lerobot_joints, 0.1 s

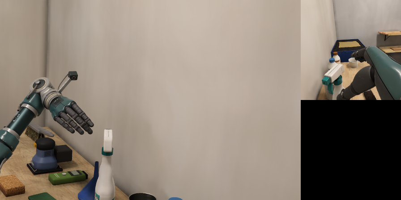R joints 68 5 10 63 -100 -114 95, 547 -457 1157, -2 -77 -63, -86 -31 41, 96, tips 15 -12 123, 21 106 124, 4 106 125, -13 107 122, -28 104 102. Torso joints 648. Camera -534 -883 1492, 95 22 -20, 24 -97 8
{"j1.pos": 67.7, "j2.pos": 5.3, "j3.pos": 10.2, "j4.pos": 63.1, "j5.pos": -99.8, "j6.pos": -113.6, "j7.pos": 95.1, "grip.pos": 100, "thumb_x.pos": 15.0, "thumb_y.pos": -12.1, "thumb_z.pos": 123.1, "index_x.pos": 21.1, "index_y.pos": 105.7, "index_z.pos": 124.2, "middle_x.pos": 4.0, "middle_y.pos": 106.4, "middle_z.pos": 125.3, "ring_x.pos": -12.5, "ring_y.pos": 106.7, "ring_z.pos": 121.6, "little_x.pos": -28.1, "little_y.pos": 104.4, "little_z.pos": 102.2, "t1.pos": 648.3}

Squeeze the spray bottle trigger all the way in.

{"j1.pos": 66.6, "j2.pos": 7.5, "j3.pos": 12.0, "j4.pos": 61.4, "j5.pos": -97.1, "j6.pos": -110.9, "j7.pos": 98.0, "grip.pos": 100, "thumb_x.pos": 14.9, "thumb_y.pos": -12.0, "thumb_z.pos": 123.1, "index_x.pos": 21.1, "index_y.pos": 105.6, "index_z.pos": 124.3, "middle_x.pos": 3.9, "middle_y.pos": 106.3, "middle_z.pos": 125.3, "ring_x.pos": -12.6, "ring_y.pos": 106.7, "ring_z.pos": 121.6, "little_x.pos": -28.2, "little_y.pos": 104.3, "little_z.pos": 102.2, "t1.pos": 648.2}
